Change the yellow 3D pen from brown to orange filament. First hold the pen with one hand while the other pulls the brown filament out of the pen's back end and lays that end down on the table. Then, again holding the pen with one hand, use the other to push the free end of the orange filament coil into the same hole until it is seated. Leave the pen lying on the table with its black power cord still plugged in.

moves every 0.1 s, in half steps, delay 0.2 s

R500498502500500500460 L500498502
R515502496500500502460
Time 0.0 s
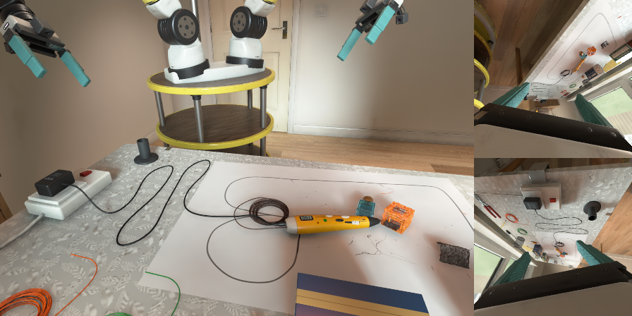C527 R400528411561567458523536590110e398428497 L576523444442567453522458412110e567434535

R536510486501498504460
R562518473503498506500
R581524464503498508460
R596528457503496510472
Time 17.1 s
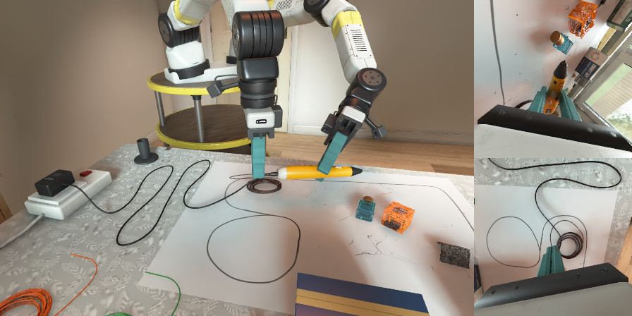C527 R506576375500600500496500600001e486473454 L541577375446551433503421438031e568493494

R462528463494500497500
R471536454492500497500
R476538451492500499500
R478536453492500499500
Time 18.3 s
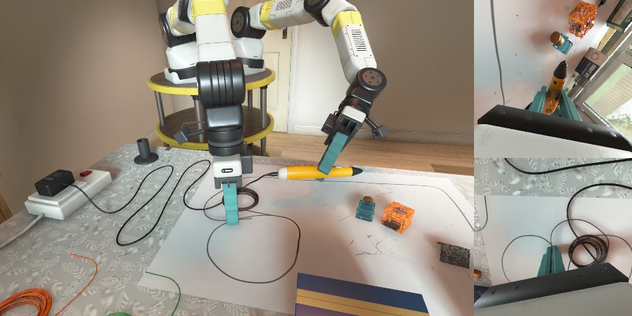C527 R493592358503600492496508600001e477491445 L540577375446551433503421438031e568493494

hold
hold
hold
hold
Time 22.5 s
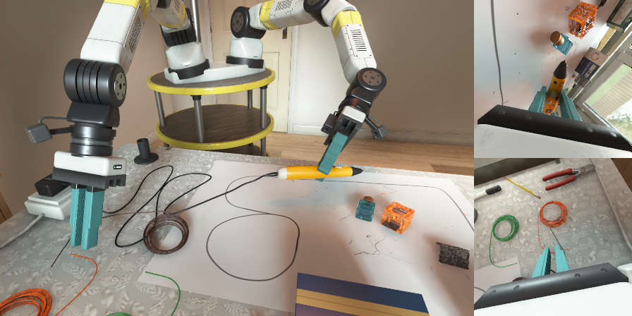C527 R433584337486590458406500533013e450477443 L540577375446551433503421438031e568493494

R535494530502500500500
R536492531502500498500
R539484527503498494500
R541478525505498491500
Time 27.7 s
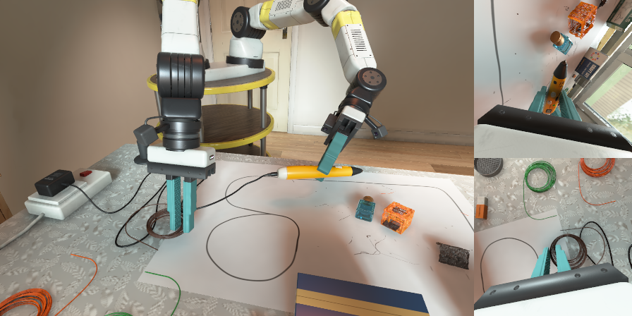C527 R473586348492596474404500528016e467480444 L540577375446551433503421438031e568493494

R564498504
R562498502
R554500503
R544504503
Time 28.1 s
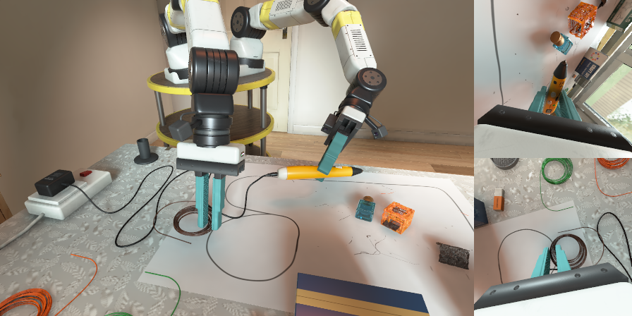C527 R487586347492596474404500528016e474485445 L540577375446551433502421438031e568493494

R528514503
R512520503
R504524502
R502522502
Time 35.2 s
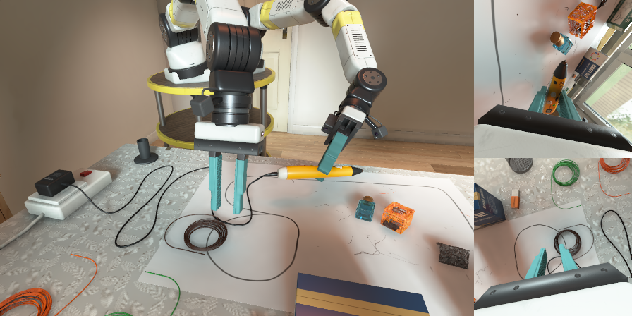C527 R488575348492596472404500528031e475478447 L540577375445551433503421438031e568493494

R398494477494500501500
R398496477494500501500
R398504479494500503500
R400514478492500503500
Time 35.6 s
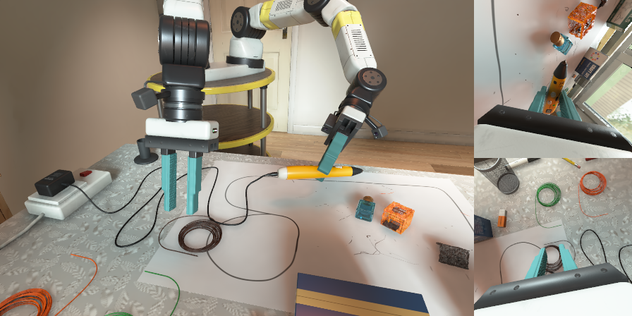C527 R467574343491594468404500528031e464474446 L541577375446551433503421438031e568493494

R402522478492500503500
R402528478492500503500
R406528478492500503500
R412528481492500501500
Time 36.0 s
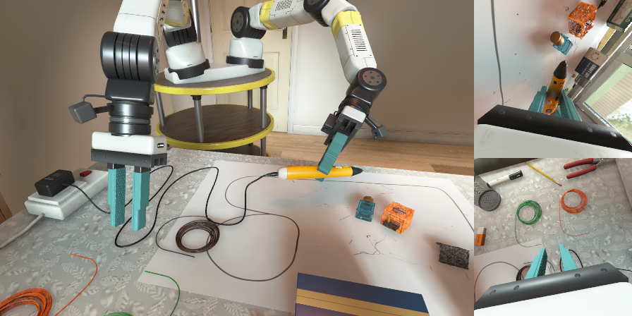C527 R445578337489592463404499528031e453477443 L540577375446551433503421438031e568493494

R427522485492500501500
R445514489494500501500
R472506495
R492500501
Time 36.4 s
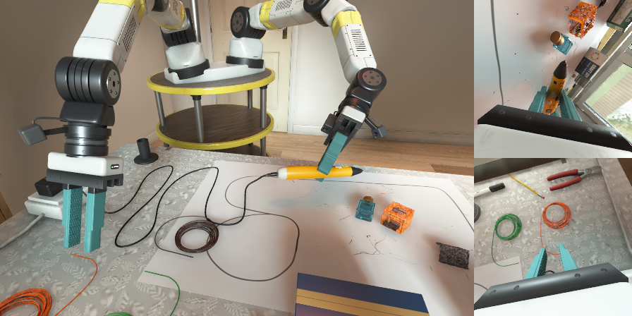C527 R429584333488590459404500528031e444482441 L540577375446551433502421438031e568493494

hold
hold
hold
hold
hold
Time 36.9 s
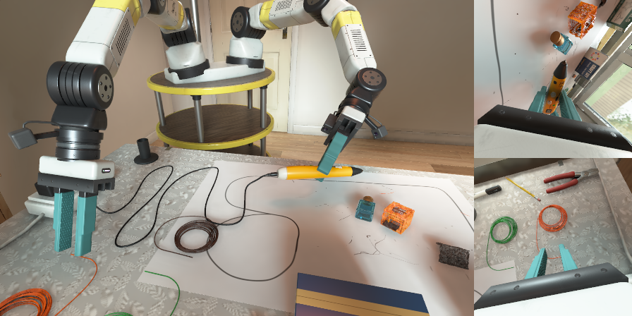C527 R428584333488590458404500528031e443483441 L540577375446551433502421438031e568493494

R502496502
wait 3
R502510498498500500470
R503522492
R501524492
R501518494500498500500
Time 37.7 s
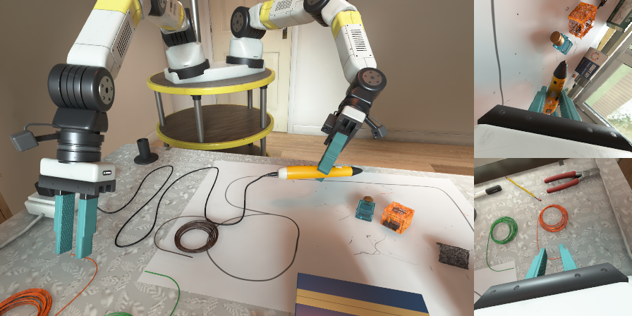C527 R428587332488590458404500528031e443486440 L540577375446551433503421438031e568493494

R502514498
R502512502
R502510502
R500510504
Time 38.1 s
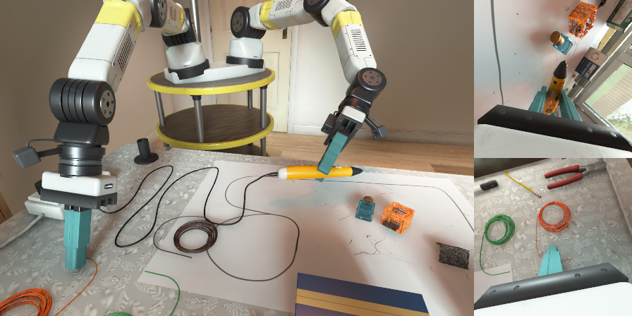C527 R428591331488590458404500527000e443490439 L540577375446551433502421438031e568493494

R500506504
hold
hold
R499502512
R498500518
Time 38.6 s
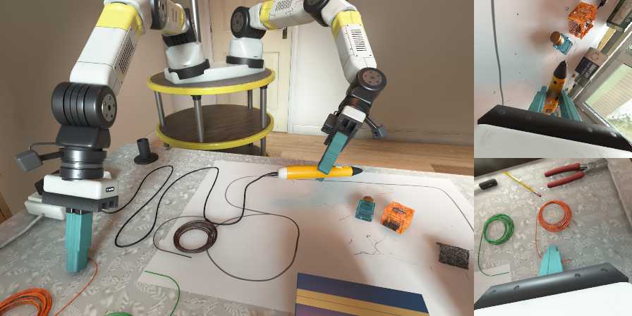C527 R428592331488590458404500527000e443491439 L540577375446551433503421438031e568493494

R497500526
R498500532
R498500536
R497498542
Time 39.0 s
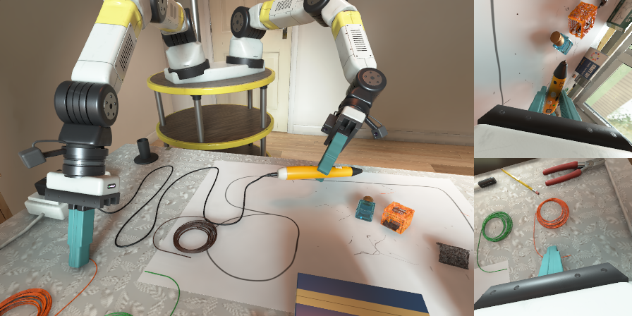C527 R428592334488590458404500527000e443486440 L540577375446551433502421438031e568493494

R495500542
R495500540
R495500542
R497500542
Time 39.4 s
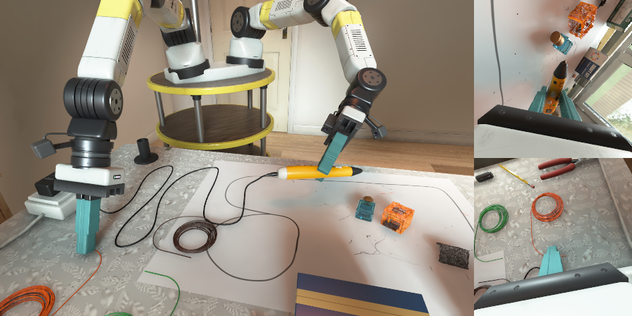C527 R427592342488590457404500527000e443477442 L540577375446551433502421438031e568493494

R497500542
R497500542
R495500542
R495500542
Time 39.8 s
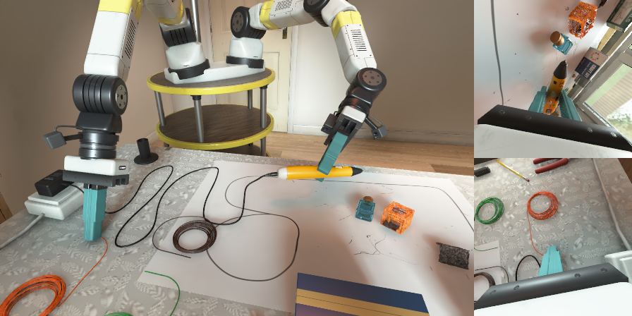C527 R426592350488589456404501527000e443470445 L540577375446551433503421438031e568493494

R495500538
R496500532
R498500520
hold
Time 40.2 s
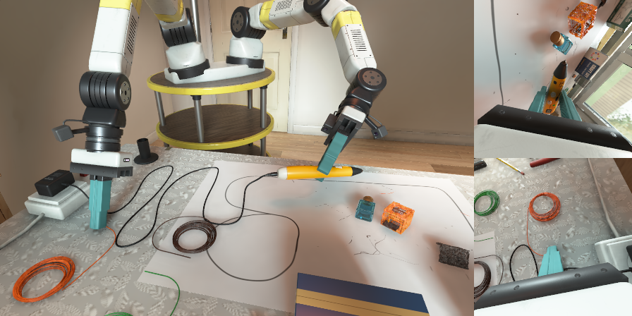C527 R426592357488590457404501527000e443466447 L540577375446551433503421438031e568493494

R499500506
hold
hold
R497492494500500502516
R496482485502498502500
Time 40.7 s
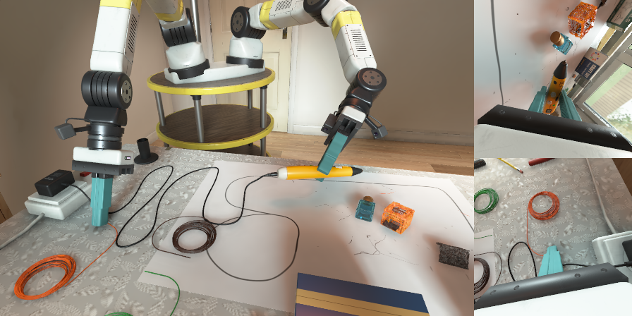C527 R425592358488590457404500527000e443465447 L540577375446551433503421438031e568493494

R498468486502490502500
R499462494504480502500
R502474498507466505500
R502488498511454507500
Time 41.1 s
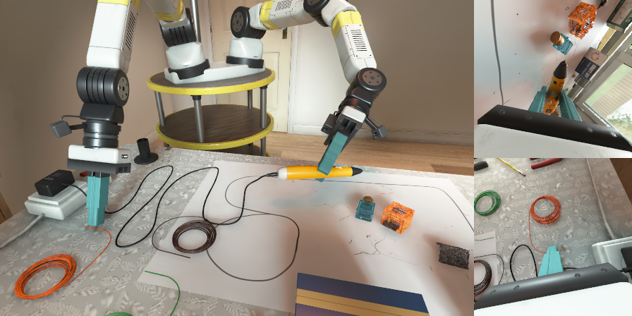C527 R425588356489590458403498522016e440463448 L540577375446551433503421438031e568493494

R504496500513448510500
R504498500513448510500
R506498501511448509500
R504496502511448507500
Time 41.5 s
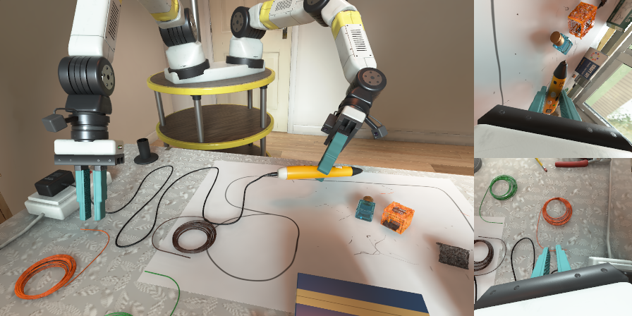C527 R426586356497593464401492487016e429465448 L540577375446551433503421438031e568493494

R503498504513448508500
R501498504513448510500
R504498502511448509500
R504498502511448507500
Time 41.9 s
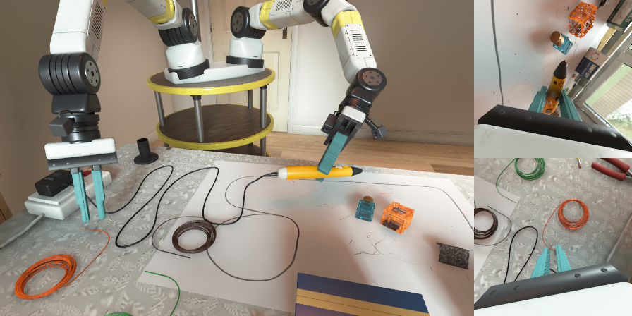C527 R426586356503596473414489449016e421470447 L540577375446551433502421438031e568493494

R501498504513448510500
R501498504513448510500
R502496502513448510500
R500496504511450509500
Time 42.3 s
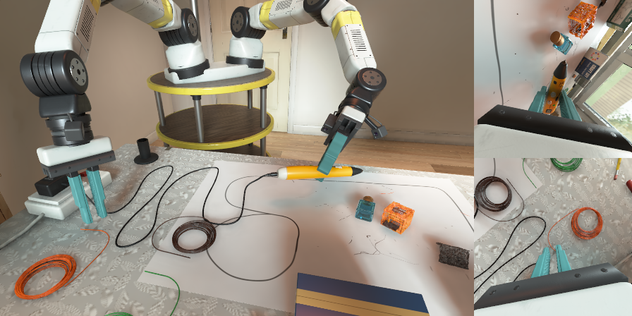C527 R426586356505599484442490419016e420478445 L540577375446551433502421438031e568493494

R501498504511450509500
R500498504511452509500
R502498502509458507500
R500496504507468505500
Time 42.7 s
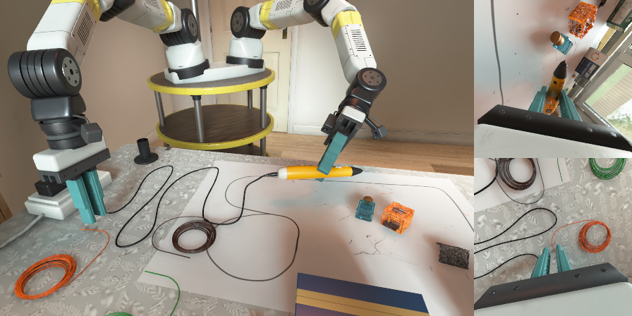C527 R426585356503600495477495403016e422487442 L540577375446551433502421438031e568493494

R500498504504482502500
hold
hold
hold
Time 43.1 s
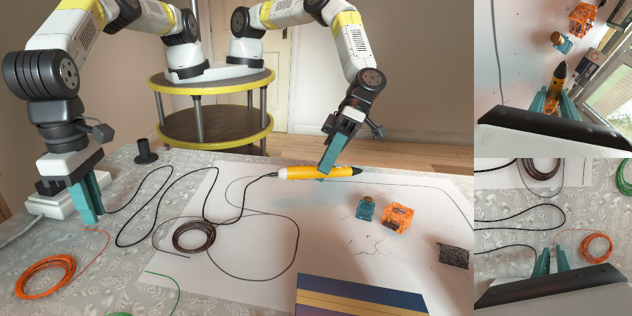C527 R426585356500600500497500400016e424491441 L540577375446551433502421438031e568493494

R494512503500508502500
R488526502500512502500
R490528503500510500500
R494520503500506500500
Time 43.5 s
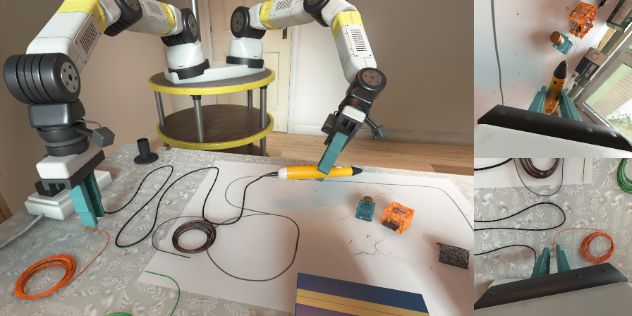C527 R425589356500600500492500400016e424493440 L540577375446551433503421438031e568493494

R498516504
R501512504
R501508504
hold
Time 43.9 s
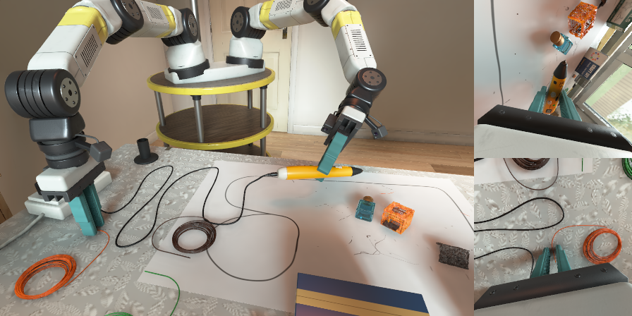C527 R424593356500600500490500401016e425497440 L540577375446551433502421438031e568493494

hold
R501502504500500500484
hold
hold
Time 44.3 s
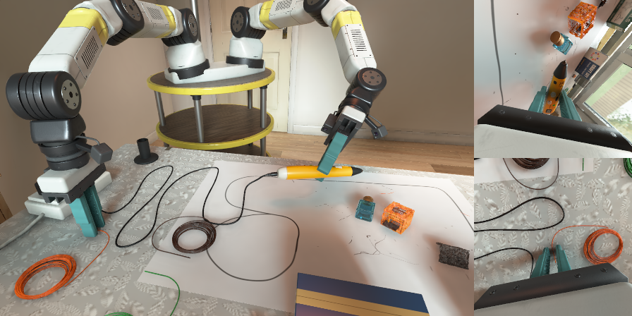C527 R424593356500600500490500401016e425497440 L540577375446551433502421438031e568493494

hold
hold
hold
hold
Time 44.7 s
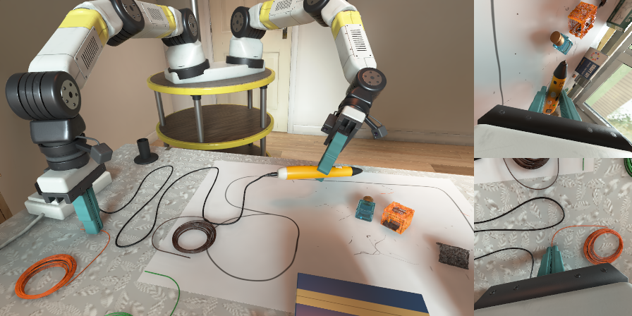C527 R424593356500600500490500401001e425497440 L540577375446551433502421438031e568493494

hold
R501480504
R501456504498502500500
R501430508494508499500
R502416512492514499500
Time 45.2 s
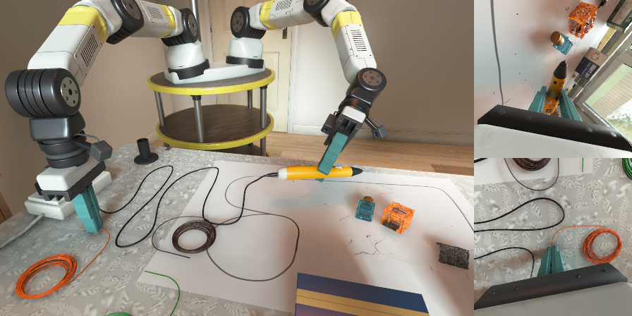C527 R424589356500600500489500401001e424493440 L540577375446551433502421438031e568493494

R504402515490518501500
R508394517488522501500
R514390520486530496500
R517398522487536494500
